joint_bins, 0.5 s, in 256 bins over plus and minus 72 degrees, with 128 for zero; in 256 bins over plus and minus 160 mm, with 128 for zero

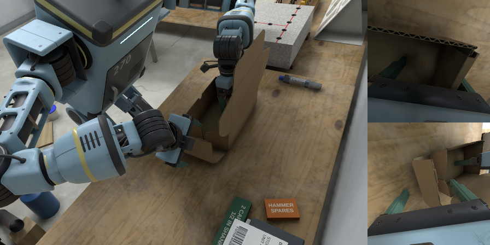R joints 110 68 -86 120 107 -60 47, 438 -207 88, 2 58 -82, 3 82 58, 104. L joints 107 28 -89 112 74 -89 78, 448 78 15, 7 0 -100, 10 100 0, 109. Torso joints 368. Base. Camera 726 -612 658, -42 58 -70, 87 47 -14

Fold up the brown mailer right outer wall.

120 132 130 125 140 137 112 241 128 128 128 128 128 128 128 254 128 128 128 128
